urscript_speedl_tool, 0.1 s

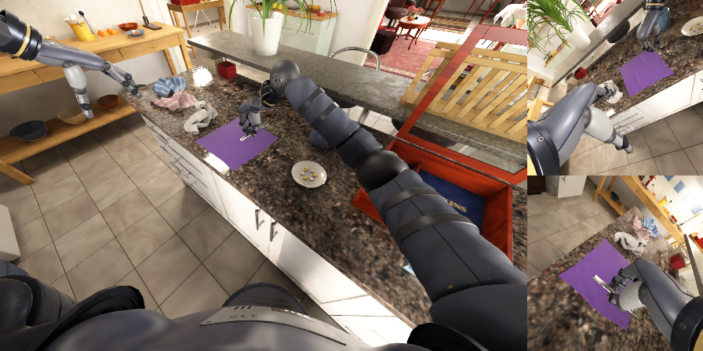R -44 383 495, 0 100 -1, -84 1 54, 5, tips 15 36 124, 21 57 125, 4 55 125, -13 52 122, -28 53 109. L -373 230 414, 0 100 0, -60 0 -80, 96, tips 15 12 123, 21 -106 124, 4 -106 125, -13 -107 122, -28 -104 102. Base. Head 6 52. Camera 484, 0 78 62, 100 0 0

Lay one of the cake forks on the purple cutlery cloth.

speedl(in_tool([0.000, 0.127, 0.167, 0.00, 0.00, 0.00]), a=5) # right
rq_move(255) # right
set_thumb([0.000, 0.000, 0.000]) # right
set_index([0.000, 0.000, 0.000]) # right
set_middle([0.000, 0.000, 0.000]) # right
set_ring([0.000, 0.000, 0.000]) # right
set_little([0.000, 0.000, 0.000]) # right
speedl(in_tool([0.000, 0.000, 0.000, 0.00, 0.00, 0.00]), a=5) # left
rq_move(0) # left
set_thumb([0.000, 0.000, 0.000]) # left
set_index([0.000, 0.000, 0.000]) # left
set_middle([0.000, 0.000, 0.000]) # left
set_ring([0.000, 0.000, 0.000]) # left
set_little([0.000, 0.000, 0.000]) # left
set_base([0.000, 0.000, 0.00])
set_head([0.00, 0.00])
